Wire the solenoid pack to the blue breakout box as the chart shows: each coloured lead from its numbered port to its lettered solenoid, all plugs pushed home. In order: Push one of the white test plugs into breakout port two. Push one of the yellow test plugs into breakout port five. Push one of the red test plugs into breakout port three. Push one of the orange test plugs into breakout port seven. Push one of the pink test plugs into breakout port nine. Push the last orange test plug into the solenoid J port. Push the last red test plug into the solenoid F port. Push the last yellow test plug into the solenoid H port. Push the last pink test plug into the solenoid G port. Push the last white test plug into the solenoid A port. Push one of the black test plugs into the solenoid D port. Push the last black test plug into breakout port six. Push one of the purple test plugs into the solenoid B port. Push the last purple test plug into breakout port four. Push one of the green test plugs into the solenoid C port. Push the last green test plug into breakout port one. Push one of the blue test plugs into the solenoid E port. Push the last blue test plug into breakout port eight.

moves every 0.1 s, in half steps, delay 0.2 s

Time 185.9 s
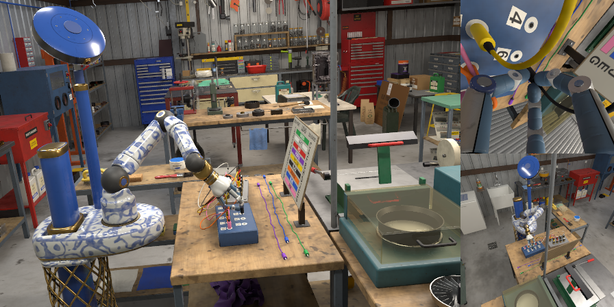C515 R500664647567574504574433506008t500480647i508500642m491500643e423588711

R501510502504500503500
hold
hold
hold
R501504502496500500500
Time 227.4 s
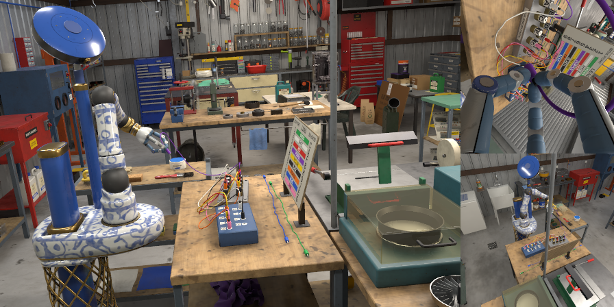C515 R413625750582556489554418482007t500482647i508501643m492501642e368553684

R526378497505492484500
R529382495506490483500
R532386496506490483500
R536390494506490483500
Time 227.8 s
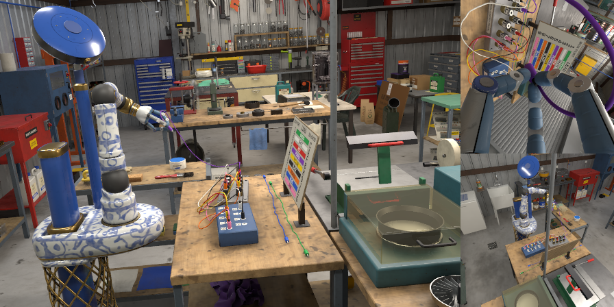C515 R419594750588548498547413483007t500481647i508501643m492501642e373550670

R539390492506490483500
R546392488506490485500
R548400487505492488500
R532438492502496492500
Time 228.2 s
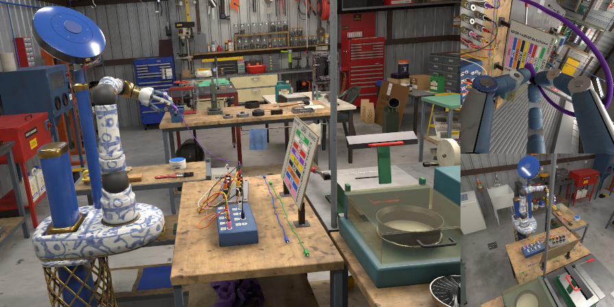C515 R427570749592538507539410482007t500481647i508501643m492501642e376550662

R511478499
hold
hold
hold
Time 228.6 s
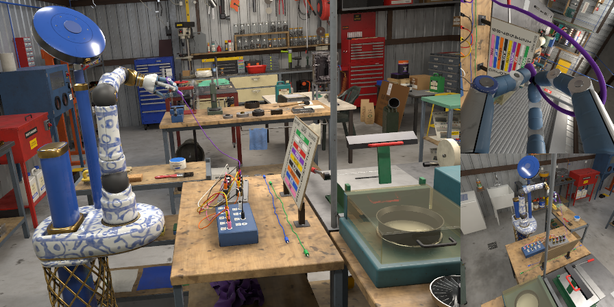C515 R432559748593534510536408481007t500481647i508501643m492501642e376550660

hold
R529460491500498500500
R562420480e512502493
R580416467498498501500
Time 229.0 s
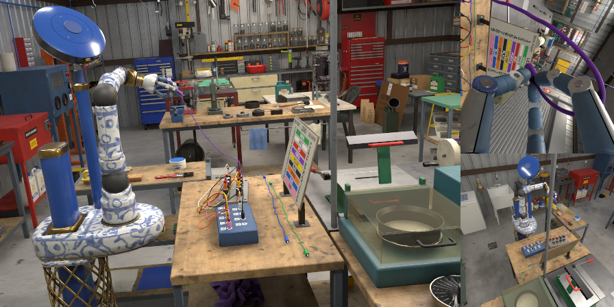C515 R433558748594534511535408482007t500481647i508501643m492501642e376550660

R587428459496498502500
R594446446497498504500
R598468434499496503500
R596494422497496504500
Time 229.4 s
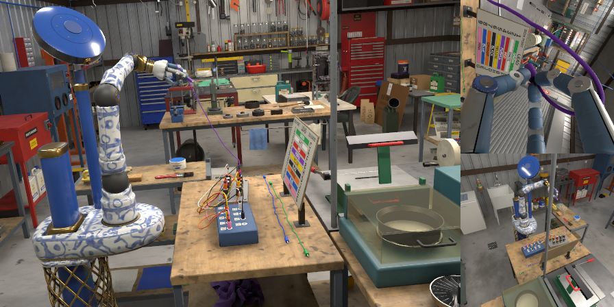C515 R451541740593536511537409484007t500481647i508501643m492501642e379550659

R591516416497498506500e518506446
R582534413498498508500e520508441
R575548413498498508500e515512437
R566560413496498509500e514514438
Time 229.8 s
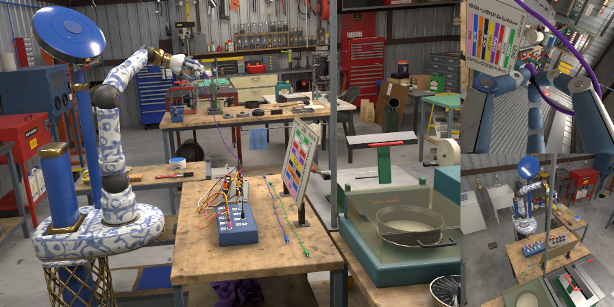C515 R471541724591540512542410486007t500481647i508501643m492501642e382551648

R558568415493498513500e512514443
R550574417493500516500e512514452
R542578419492500518500e513516457
R535582423493500520500e513516461
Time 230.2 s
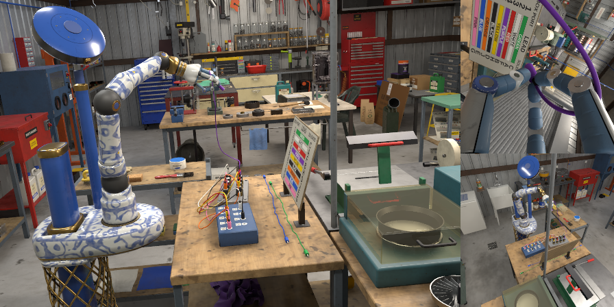C515 R486555705587548511549413490007t500481647i508501643m492501642e385554635

R529586429491502521500e511514466
R522590433491502521500e512514468
R515594437491500521500e510516469
R511596437491500521500e510516469
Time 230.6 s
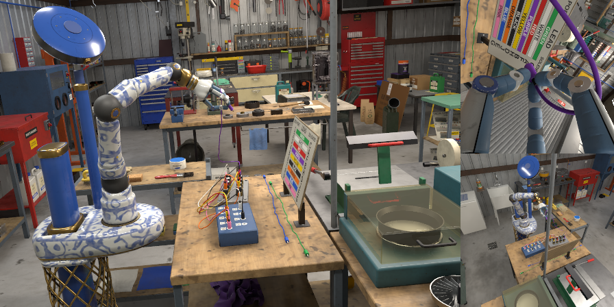C515 R493574688580560507561421495007t500481647i508501643m492501642e387558627

R508598441493500520500e510518469
R507604446493498520500e511518471
R503610448491496521500e515518473
R502612453492496523500e521518477
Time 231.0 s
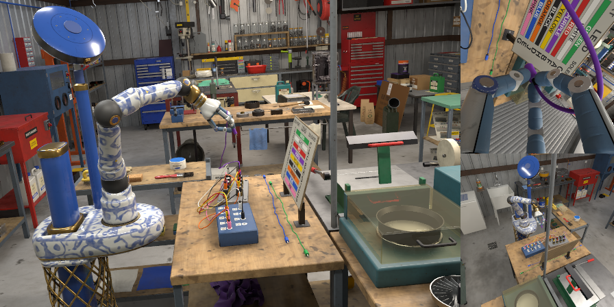C515 R495593676571570504570429499007t500481647i508501643m492501642e388561621

R503616460494496522500e526518481
R507618464495496519500e533518486
R509618470495496516500e537520489
R509610479495498512500e539518492
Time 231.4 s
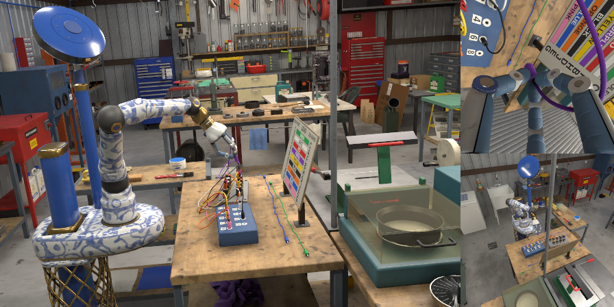C515 R496622664558582501582442505007t500481647i508501643m492501642e395566615

R508602486497500506500e539518497
R508592493499500503500
R505580497
R503564501500500500500
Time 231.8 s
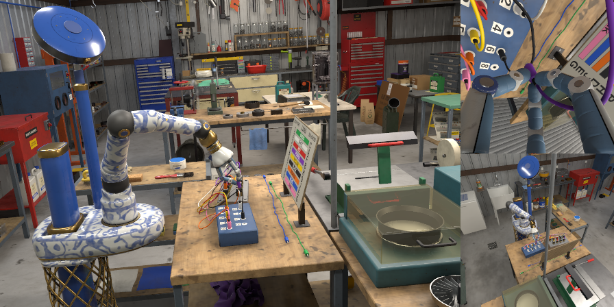C515 R498647659551586500586449508007t500481647i508501643m492501642e403570614

R501552502
R502540499500500500500
R500530500
R500516500
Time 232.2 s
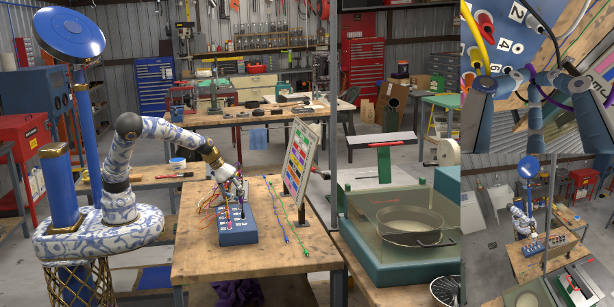C515 R499660659551586500586449508007t500481647i508501643m492501642e408572615

hold
hold
hold
R504502498502500508500
R505504497502500517500
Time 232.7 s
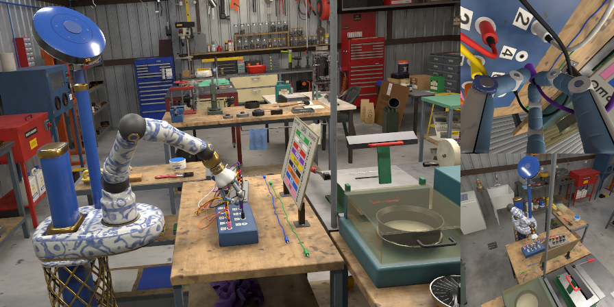C515 R499663659551586500586449508007t500481647i508501643m492501642e409573615

R504506498502500517500
R503504501502500515500
hold
hold
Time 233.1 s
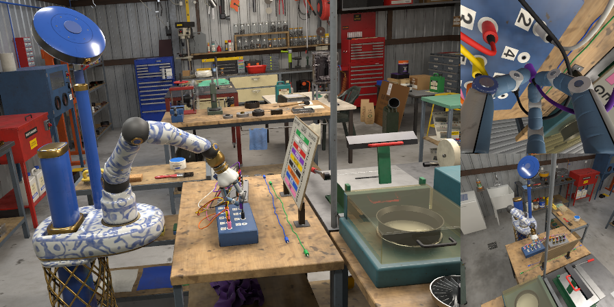C515 R500664659543590501590457507007t500481647i508501643m492501642e413576613

hold
R500504500501500502500
R502510499
R502510499
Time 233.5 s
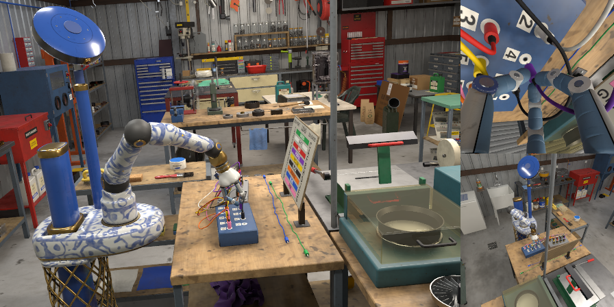C515 R500665659539592501592461507007t500481647i508501643m492501642e414578613

R500508500
R500508500
R500510500
R500510500
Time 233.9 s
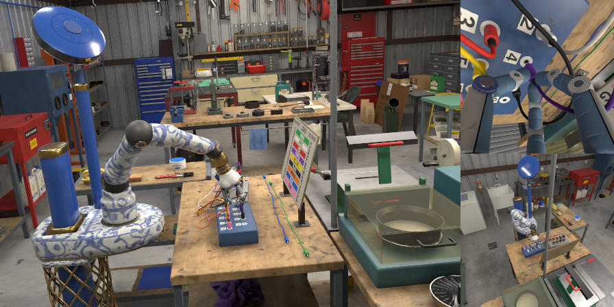C515 R500667659538592501592462507007t500481647i508501643m492501642e415578613

R499508498
R499506498
hold
hold
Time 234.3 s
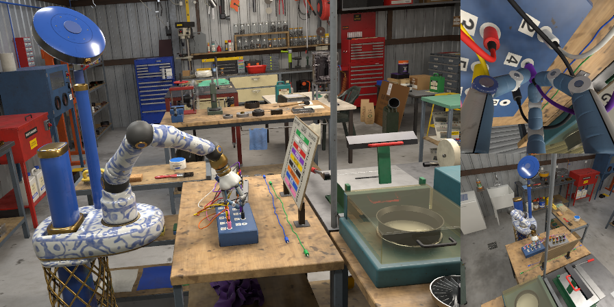C515 R500668659539592501592461507007t500482647i508501643m492501642e416579613

R498510501
R496516502
R496520500
R497522499
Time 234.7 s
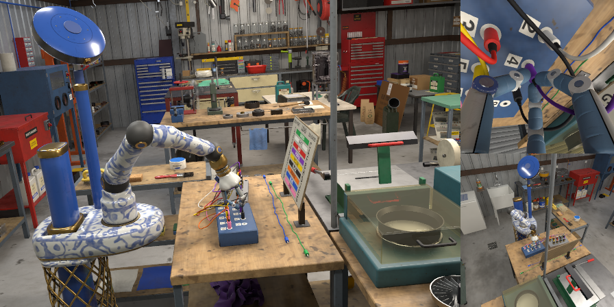C515 R499669659539592502592461507007t500482647i508501642m492501642e416579613

R497524499501500502500
R497522499
R497524499
hold
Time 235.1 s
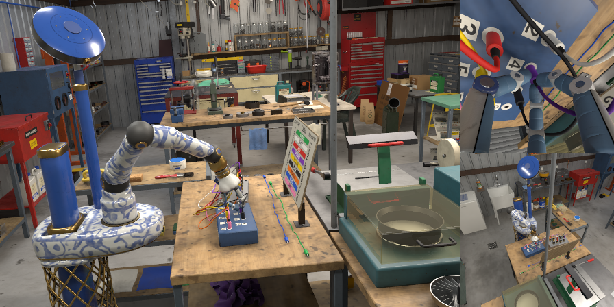C515 R499670659539592502592461507007t500483647i507504642m492503642e416579612

Ri486495492m515495492
hold
R500518500t500497500i508504504m494505504
R504506498t500495500i514507506m488507506
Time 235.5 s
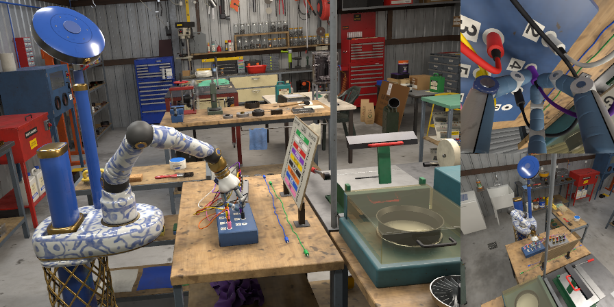C515 R499670659540592502592460507007t500483647i507505642m491505642e416579613

R508494498t500494500i516508506m486508506
R507488501i514507504m488506504
R500486500m492504502
R493470499m495503501
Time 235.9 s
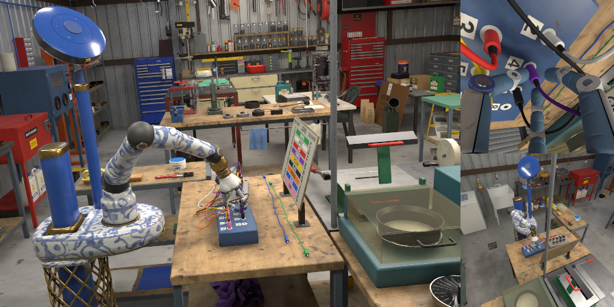C515 R500670659538592502592462507030t500478647i520512647m480511648e416579612

R487446498498498501500m497502500
R484422493493494499500i501500500m499502500
R490410485487486501500t500501500i499499500m501500499e463476500
R508422473474470503500t500502500i497498499m504499499e484490500
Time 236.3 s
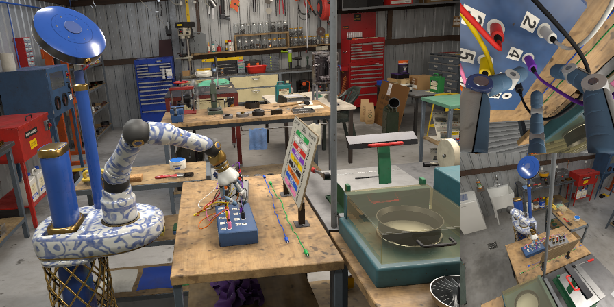C515 R498661659538592501592462508036t500477647i524514648m476513648e413577612

R528444459463456502500i496498499m505497499e507500505
R542470456456450504500i495498499e526508511
R548492455454450507500m503498499e539516513
R553508455453450510500i497499499e546520513
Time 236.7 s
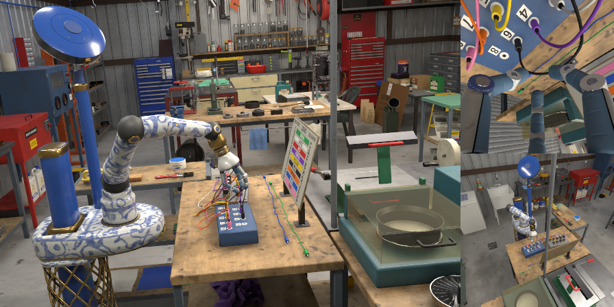C515 R501646652538592491586468539030t500479647i522512647m480512647e409574613

R554514454453450510500e549524514
R556520453452450513500
R555526456453452514500
R557528455454452516500
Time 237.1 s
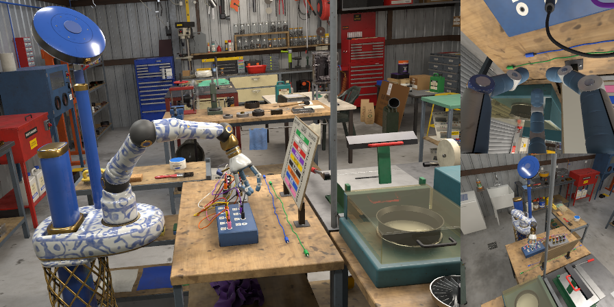C515 R514648640538589473561498579026t500479647i518511647m482511647e421580616

R558532452453454519500
R560538451454454523500
R561542453454454525500
R562546450454456525500
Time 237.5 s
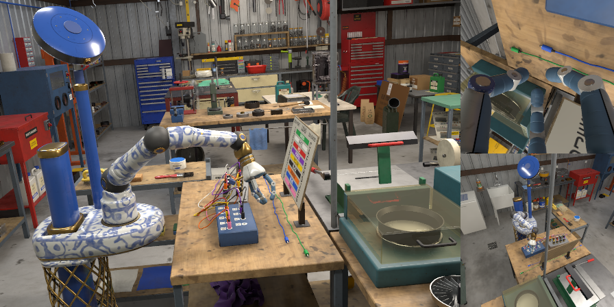C515 R527655629537583457528534590026t500479647i518511646m482511647e432588620

R561552446454456528500
R563562445455458530500
R563570445458462528500
R554568449466472521500
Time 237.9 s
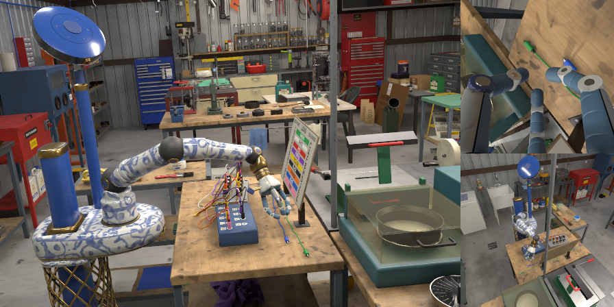C515 R540666617536574443489564576026t500479647i518511646m482511647e444601626

R539562458476482515500
R526552468486488508500
R515540478492494502500
R508524489496496500500
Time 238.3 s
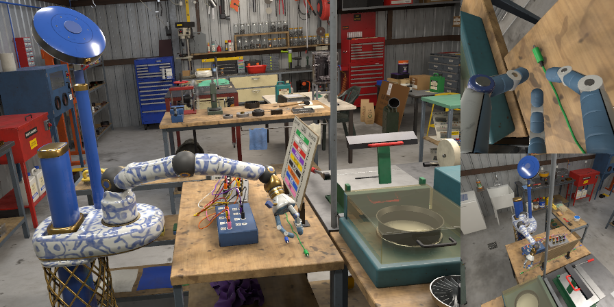C515 R550680607535568436469573560026t500479647i518511646m482511647e451616630

hold
hold
hold
R503502494
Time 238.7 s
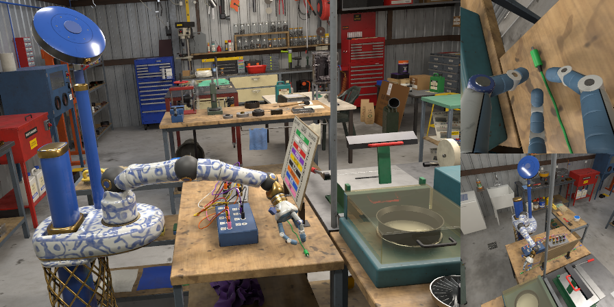C515 R551683606536567435468575558026t500479647i518511646m482511647e451618631

R507506484
R509510479
R508512477
R509514479500498500500
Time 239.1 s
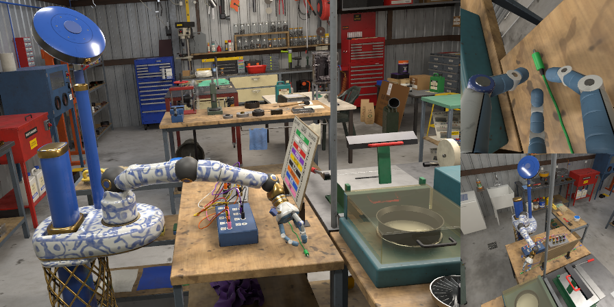C515 R552684603536567435468575558026t500479647i518511646m482511647e452620631

R508514482
R505514488
R502512495
hold
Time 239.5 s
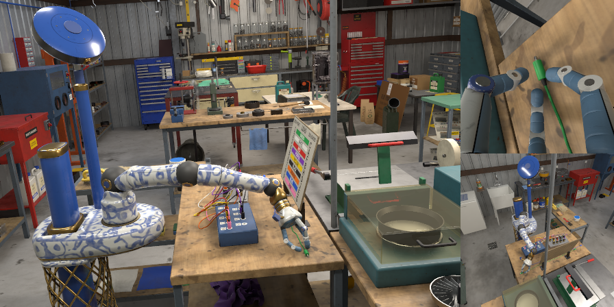C515 R554687599537567435467574558026t500479647i518511646m482511647e453624631

hold
R500500500
hold
Rt500503500i498499500m502499500
Rt500503498i496498498m504498498
R500502500t500513494i484491491m516491491
Rt500522488i472484481m528484481
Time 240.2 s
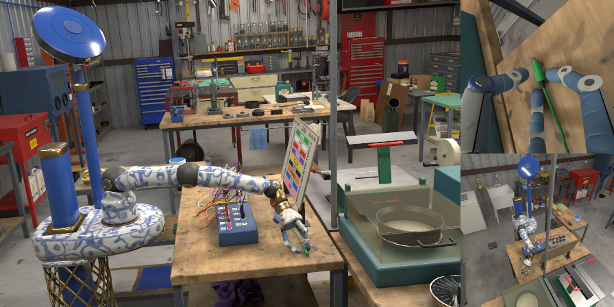C515 R554688599537567435467575558024t500480647i517510646m482510647e453625631

R500502500t500498501i501501501m499501501
R499506498t500495503i502502503m498503503
R499510498t500493504i506504505m494504505
R499512498t500501500i499499500m500502502
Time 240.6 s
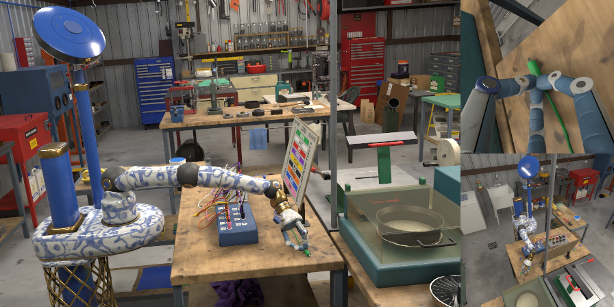C515 R554688599537567435467575558002t500489642i507504641m493503641e453625631

R501510497t500504499i495497498m502502501
R501508497t500497502i505503502m492509506
Rm489511508
Ri506504503m486513509
